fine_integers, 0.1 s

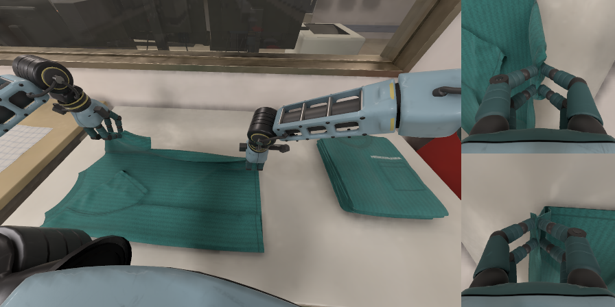R 473 31 67, 29 6 -96, -94 -20 -29, 0, tips 19 -9 129, 19 6 127, -19 8 129, -19 -7 128. L 402 511 146, 21 5 -98, 96 19 21, 0, tips 19 10 129, 19 -6 127, -19 -7 128, -19 8 128. Base. Head 15 50. Camera 127 22 509, 62 17 -77, 26 -97 0
47324,3115,6686,-22492,18270,-2752,0,1861,-915,12863,1857,569,12732,-1857,788,12857,-1857,-688,12802,40194,51090,14640,18964,23226,2556,0,1872,978,12890,1857,-559,12696,-1857,-746,12842,-1857,761,12825,0,0,0,2624,8728

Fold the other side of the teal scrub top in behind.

46268,2907,6778,-22181,18013,-3108,0,1864,1779,11068,1857,-2986,9748,-1857,-2988,9665,-1857,2987,9706,36475,50423,14600,18786,23021,2903,0,1866,-1834,10989,1857,2919,9721,-1857,2998,9692,-1857,-2969,9711,5,-1,-1,2602,8723
